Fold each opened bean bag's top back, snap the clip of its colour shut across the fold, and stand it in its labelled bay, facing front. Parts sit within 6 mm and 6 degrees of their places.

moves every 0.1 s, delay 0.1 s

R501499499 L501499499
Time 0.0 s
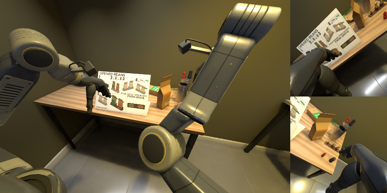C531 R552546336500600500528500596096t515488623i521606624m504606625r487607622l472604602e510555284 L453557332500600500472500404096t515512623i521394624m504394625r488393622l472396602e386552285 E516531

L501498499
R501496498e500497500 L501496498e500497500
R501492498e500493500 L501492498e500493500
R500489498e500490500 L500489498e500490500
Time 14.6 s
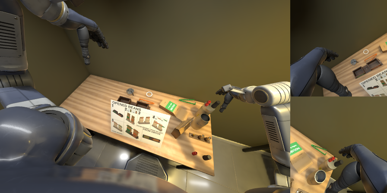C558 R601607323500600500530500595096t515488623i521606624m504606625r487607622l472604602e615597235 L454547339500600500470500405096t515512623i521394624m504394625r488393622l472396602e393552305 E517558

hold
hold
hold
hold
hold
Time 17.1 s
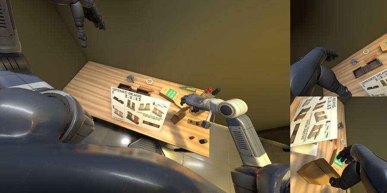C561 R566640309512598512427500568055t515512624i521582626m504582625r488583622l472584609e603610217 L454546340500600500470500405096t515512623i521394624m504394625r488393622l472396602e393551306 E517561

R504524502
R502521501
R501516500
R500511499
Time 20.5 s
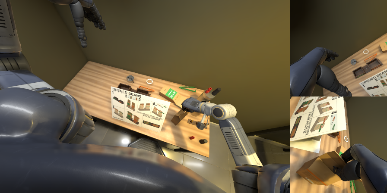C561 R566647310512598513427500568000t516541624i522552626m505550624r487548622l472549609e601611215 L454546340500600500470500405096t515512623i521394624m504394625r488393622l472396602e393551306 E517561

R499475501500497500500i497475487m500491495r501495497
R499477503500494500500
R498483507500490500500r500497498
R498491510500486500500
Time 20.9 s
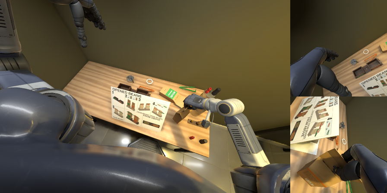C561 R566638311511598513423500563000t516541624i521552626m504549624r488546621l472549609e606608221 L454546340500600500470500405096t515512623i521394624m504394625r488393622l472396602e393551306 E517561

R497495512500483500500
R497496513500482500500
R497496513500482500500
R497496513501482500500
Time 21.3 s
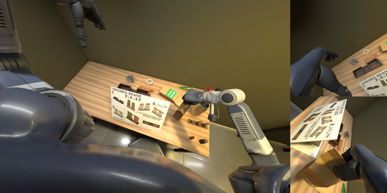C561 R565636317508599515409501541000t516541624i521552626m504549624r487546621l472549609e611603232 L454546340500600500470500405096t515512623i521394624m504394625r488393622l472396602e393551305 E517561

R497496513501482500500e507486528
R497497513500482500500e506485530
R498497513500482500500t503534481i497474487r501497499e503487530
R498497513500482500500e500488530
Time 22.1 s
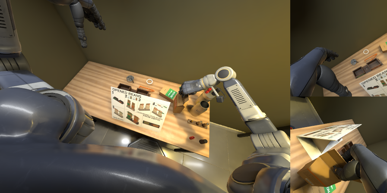C561 R562634331497599517401500483000t516541624i522552626m504549624r488547621l472549609e612592258 L454546340500600500470500405096t515512623i521394624m504394625r488393622l472396602e393551305 E517561

R498496513501482500500e491486531
R498497513501482500500
R497497513500482499500
R497496513500482499500
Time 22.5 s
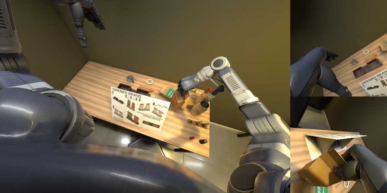C561 R561633336493598516408500460000t516541624i522552626m504549624r488547621l472549609e607586271 L454546340500600500470500405096t515512623i521394624m504394625r488393622l472396602e393551305 E517561

R497496514500482500500
R497496513500482500500
R497496513500482499500
R498497513501482499500t502534481r501496498
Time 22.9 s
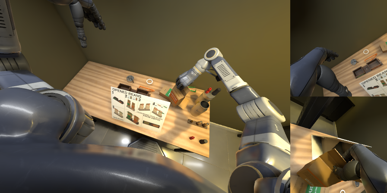C561 R559632342489598513423500436000t516541624i522552626m504549624r488547621l472549609e598580284 L454546340500600500470500405096t515512623i521394624m504394625r488393622l472396602e393551305 E517561

R498497511501484500500
R498496508500487500500
R499497505500491500500
hold
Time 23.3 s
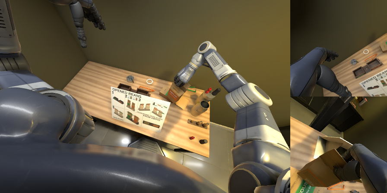C561 R558631347486598511439500421000t516541624i522552626m504549624r488546621l472549609e588575292 L454546340500600500470500405096t515512623i521394624m504394625r488393622l472396602e393551305 E517561

hold
hold
hold
hold
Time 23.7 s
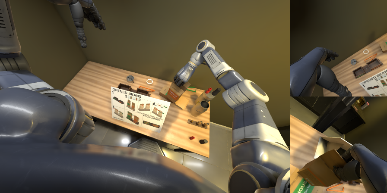C561 R558631348486598510441500420000t516541624i522552626m504549624r488546621l472549609e588574292 L454546339500600500470500405096t515512623i521394624m504394625r488393622l472396602e393551305 E517561

R501499498
hold
hold
hold
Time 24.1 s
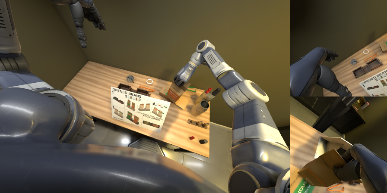C561 R558631348486598510440500420000t516541624i522552626m504549624r488546621l472549609e588574292 L454546340500600500470500405096t515512623i521394624m504394625r488393622l472396602e393551305 E517561

B501502503
B503509514
B507518529
B510527543
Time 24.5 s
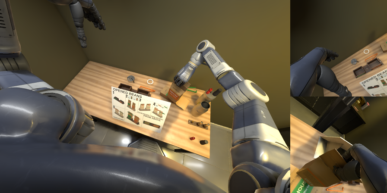C560 R558631348485598511440500420000t516541624i522552626m504549624r488547622l472549609e584575295 L454546340499600500470500405096t515512623i521394624m504394625r488393622l472396602e389551306 E517561

B513535554
B514541563
Rt501534481i497474486 B515544569
B515545571
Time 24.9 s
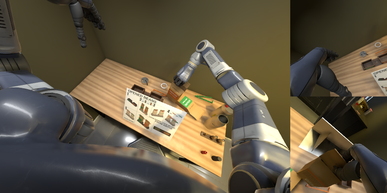C561 R558631348486598510441500420000t516541624i522552626m504549624r488546621l472549609e583574296 L454546340500600499470500405096t515512623i521394624m504394625r488393622l472396602e388551303 E517561

B515544570
B514542566
B512537558
B510530547
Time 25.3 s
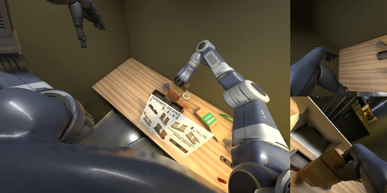C561 R558631347486598510441500420000t515541624i521552626m504549624r488546621l472549609e586575294 L454546339500600500470500405096t515512623i521394624m504394625r488393622l472396602e391551303 E517561

B508522535
B505512521
hold
hold
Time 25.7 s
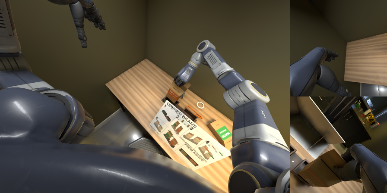C561 R559631347486599510440500420000t515541624i521552626m504549624r488546621l472549609e591575290 L455546339501600500470500405096t515512623i521394624m504394625r488393622l472396602e396550304 E518561

hold
hold
hold
hold
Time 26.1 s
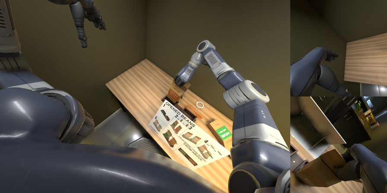C561 R558631348486598511440500420000t515541624i521551626m504549624r488546621l472549609e587575293 L454546340500600500470500405096t515512623i521394624m504394625r488393622l472396602e392551306 E517561

hold
hold
hold
hold
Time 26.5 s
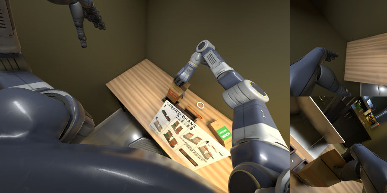C561 R558631348486598510440500420000t515541624i521552626m504549624r488546621l472549609e589574292 L454546339500600500470500405096t515512623i521394624m504394625r488393622l472396602e394551305 E517561

hold
L499500499
R499498498
hold
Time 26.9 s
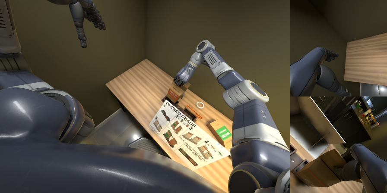C561 R558631348486598510440500420000t515541624i521552626m504549624r488546621l472549609e588574292 L454546340500600500470500405096t515512623i521394624m504394625r488393622l472396602e393551305 E517561

hold
hold
R500501496500499500500t501533482i497473486r501497499
R499504493
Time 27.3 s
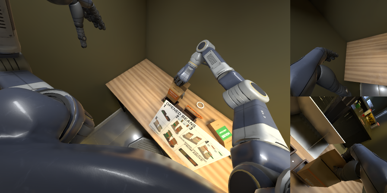C561 R558631348486598510441500420000t515541624i521551626m504549624r488546621l472549609e588575292 L454546340500600500470500405096t515512623i521394624m504394625r488393622l472396602e393551305 E517561

R498505491500499500500
R498506491500498500500
R499507492
R500508494
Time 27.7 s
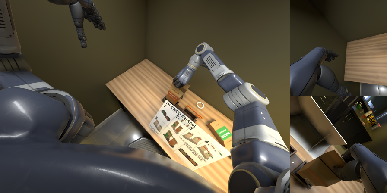C561 R557634345486598510443500418000t515541624i521551626m504549624r488547622l472549609e590578290 L454546340500600500470500405096t515512623i521394624m504394625r488393622l472396602e393551305 E517561

R500508496
R501508497
R501511497
R502512498
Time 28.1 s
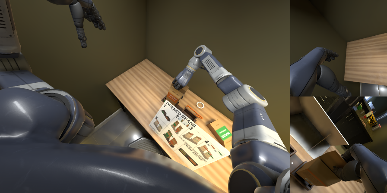C561 R557636345485598510443500418000t515540624i521550626m504549624r488547622l472549609e590579290 L454546340500600500470500405096t515512623i521394624m504394625r488393622l472396602e394551305 E517561

R503512497t506536480i497478489r500495497
R503512497
hold
hold
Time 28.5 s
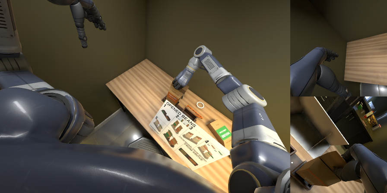C561 R557636345485598511443500418000t515540624i521550626m504549624r487546621l472549609e590579290 L454546340500600500470500405096t515512623i521394624m504394625r488393622l472396602e394551306 E517561

R503508497
R503505496
R503503496
R503500496499500499500
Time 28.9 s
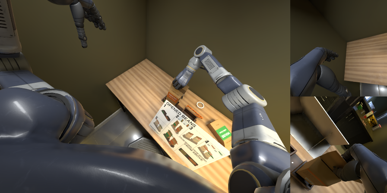C561 R557636344485598510443500418000t515540624i521551626m504549624r487546621l472549609e590579290 L454546340500600500470500405096t515512623i521394624m504394625r488393622l472396602e394551305 E517561

hold
hold
hold
hold
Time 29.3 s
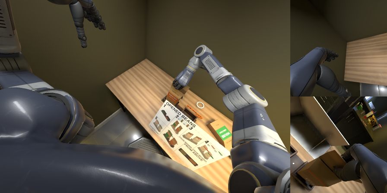C561 R557636344486599510443500418000t516540624i522551626m504549624r487546621l472549609e590578290 L454546340500600500470500405096t515512623i521394624m504394625r488393622l472396602e393551305 E517561

R500499498
R500496499
R499494499
R499493499
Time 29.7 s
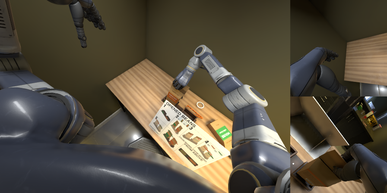C561 R557635344486599509443500418000t516540624i522551626m504549624r487546621l472549609e590578290 L454546340500600500470500405096t515512623i521394624m504394625r488393622l472396602e393551305 E517561

R499494498
hold
hold
hold
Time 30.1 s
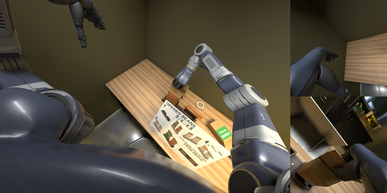C561 R557633344486599509443500418000t516540624i522551626m504549624r487546621l472549609e590578290 L454546340500600500470500405096t515512623i521394624m504394625r488393622l472396602e393551305 E517561

hold
hold
hold
R500499499t503536480r502497498
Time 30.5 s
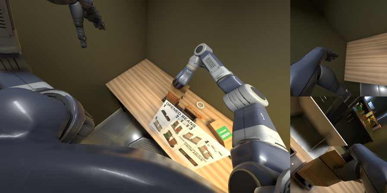C561 R557634344486599509443500418000t516540624i522551626m504549624r487546621l472549609e590578290 L454546340500600500470500405096t515512623i521394624m504394625r488393622l472396602e393551305 E517561

hold
hold
hold
R500499499501501501500
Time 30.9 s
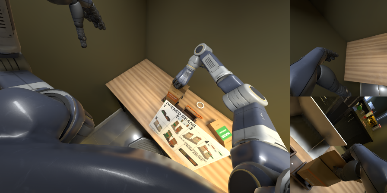C561 R556634344486599509443500418000t516540624i522551626m504549624r488547621l472549609e590578290 L454546340500600500470500405096t515512623i521394624m504394625r488393622l472396602e393551305 E517561

R500500500
R499501500500502500500
R499502501
R499504501500501500500
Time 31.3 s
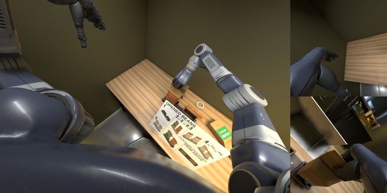C561 R556634345486599510441500419000t516540624i522551626m504549624r488547621l472549609e589578290 L454546340500600500470500405096t515512623i521394624m504394625r488393622l472396602e393551305 E517561

R500505500500501500500
R500506499
R500507498
R500509498
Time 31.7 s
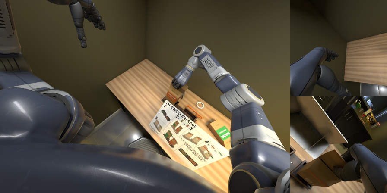C561 R556636346486599510440500420000t516540624i522551626m504549624r488546621l472549609e588579291 L454546340500600500470500405096t515512623i521394624m504394625r488393622l472396602e393551305 E517561

R500511499r500498499
R499511500
Rt505536480r500497499
hold
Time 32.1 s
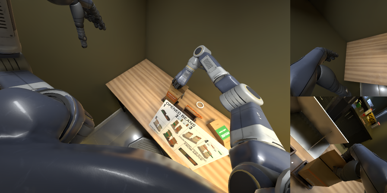C560 R557637347486598510440500420000t516540624i522551626m504549623r488546621l472549609e587579292 L454546340500600500470500405096t515512623i521394624m504394625r488393622l472396602e393551306 E517561

hold
R496507499
R495503499
R495500500499500499500
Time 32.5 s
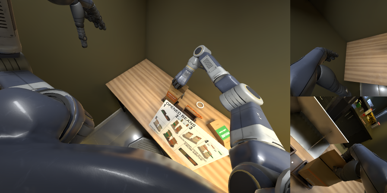C560 R556637347486598510440500420000t516540624i522551626m504549624r487546621l472549609e587579292 L454546340500600500470500405096t515512623i521394624m504394625r488393622l472396602e393551306 E517561

R496498500r501496498
hold
R499499498
hold
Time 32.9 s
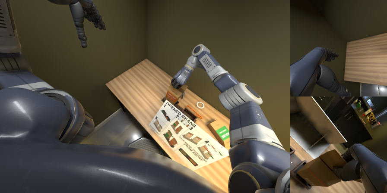C561 R555636346487599509440500420000t516540624i522551626m504549624r487546621l472549609e587578291 L454546340500600500470500405096t515512623i521394624m504394625r488393622l472396602e393551305 E517561

hold
R502497498e501495501
R503494498
R504492497501499501500
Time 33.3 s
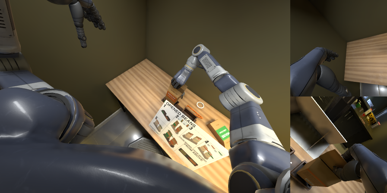C561 R555635346487599509440500420000t516541624i522551626m504549624r487546621l472549609e588577292 L454546340500600500470500405096t515512623i521394624m504394625r488393622l472396602e393551305 E517561

R503493496
R502495497
hold
hold
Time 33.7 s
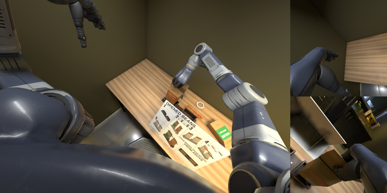C561 R556633346486599510441500419000t516541624i522551626m504549624r487546621l472549609e589577291 L454546340500600500470500405096t515512623i521394624m504394625r488393622l472396602e393551305 E517561

hold
R501500498
R501501497
R502502496
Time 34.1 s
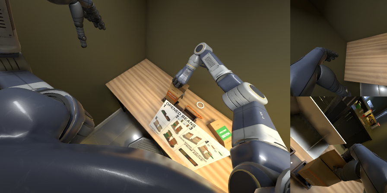C561 R556634346486599510441500419000t516541624i522551626m504549624r487546621l472549609e589577291 L454546340500600500470500405096t515512623i521394624m504394625r488393622l472396602e393551305 E517561

R502502496
R502503496
R502505497
R501507497500499500500
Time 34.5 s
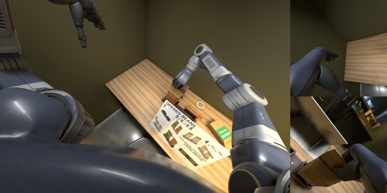C561 R557635345486599510441500419000t516541624i522551626m504549624r487546621l472549609e589578290 L454546340500600500470500405096t515512623i521394624m504394625r488393622l472396602e393551305 E517561

R500507498
R501506498
R501505498
hold
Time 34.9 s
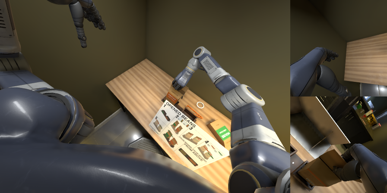C561 R557639345486599509442499419000t516541624i522551626m504549624r487546621l472549609e588579290 L454546340500600500470500405096t515512623i521394624m504394625r488393622l472396602e393551305 E517561

R500500498
hold
hold
R501505500
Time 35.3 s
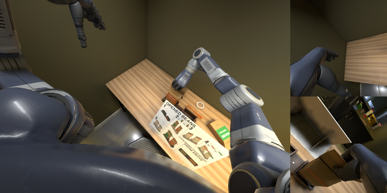C561 R557640345486599509442499419000t516541624i522551626m504549624r487546621l472549609e588579290 L454546340500600500470500405096t515512623i521394624m504394625r488393622l472396602e393551305 E517561

R501512501
R500516502
R500516502
R500513500
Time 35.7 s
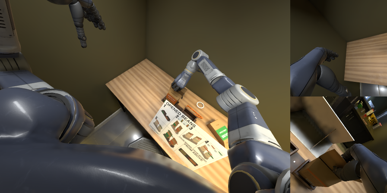C561 R557646346486599509442499419000t516541624i522551626m504549624r487546621l472549609e583581292 L454546340500600500470500405096t515512623i521394624m504394625r488393622l472396602e393551305 E517561

R501509499
R501504498
hold
hold
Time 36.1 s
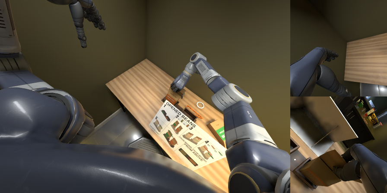C561 R557648347486599510442499419000t516541624i522551626m504549624r487546621l472549609e582581293 L454546340500600500470500405096t515512623i521394624m504394625r488393622l472396602e394551305 E517561

hold
R502504497
R502505497
R502505496
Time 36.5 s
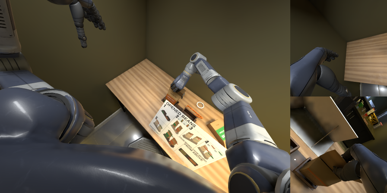C561 R557648347486598510442499419000t516541624i522551626m504549624r487546621l472549609e581581293 L454546340500600500470500405096t515512623i521394624m504394625r488393622l472396602e394551305 E517561

hold
hold
hold
Rt502519492i498488495m500496498r501498499
Rt501500500i500499500m500499500r500500501
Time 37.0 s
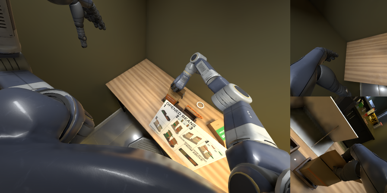C561 R557648347486598510442500419000t516540624i521551626m504549624r487546621l472549609e582581293 L454546340500600500470500405096t515512623i521394624m504394625r488393622l472396602e394551305 E517561

Rt500499500i500501500m500502500r500502500l500502500
Rt500498500i501503501m500503500r499504500l500503500
Rt500498499i501507501m500504500r500505500l499504500
Rt500494499i500512500m500509500r499513501l500512500
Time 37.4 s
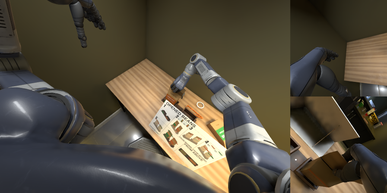C561 R557650347486599509442499419001t516536624i522553627m504552624r487550622l472551609e581582293 L454546340500600500470500405096t515512623i521394624m504394625r488393622l472396602e393551305 E517561

Rt499483500i500518499m500516501r500520500l499519500
R500499498t499478500i499518499r500517500l500520500
Rt499488500i500513499m500514501r501509499
Rt500497500r501508500l501508500
